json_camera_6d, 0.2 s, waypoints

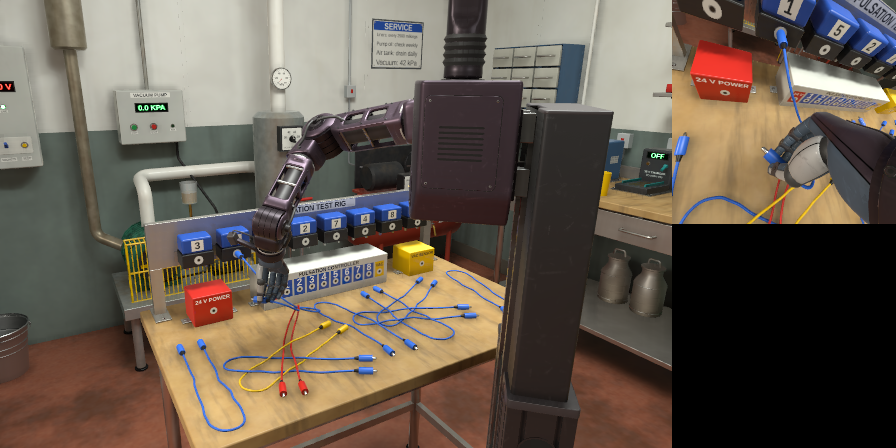R -169 169 1118, -18 98 3, 13 -1 99, 8, tips 14 26 104, 17 48 105, 4 46 105, -10 41 102, -23 42 92. Base. Camera 1414, 0 -96 -28
{"arm": {"position": [-0.169, 0.169, 1.118], "rotation": [-0.975, -0.186, 0.125, 0.128, -0.006, 0.992], "gripper": 0.008, "thumb": [0.014, 0.026, 0.104], "index": [0.017, 0.048, 0.105], "middle": [0.004, 0.046, 0.105], "ring": [-0.010, 0.041, 0.102], "little": [-0.023, 0.042, 0.092]}, "base": [0.000, 0.000, 0.000]}

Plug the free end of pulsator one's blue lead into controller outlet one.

{"arm": {"position": [-0.142, 0.180, 1.138], "rotation": [-0.872, -0.270, 0.407, 0.396, 0.096, 0.913], "gripper": 0.000, "thumb": [0.015, 0.045, 0.098], "index": [0.017, 0.039, 0.102], "middle": [0.004, 0.041, 0.103], "ring": [-0.010, 0.039, 0.101], "little": [-0.023, 0.042, 0.092]}, "base": [0.000, 0.000, 0.000]}
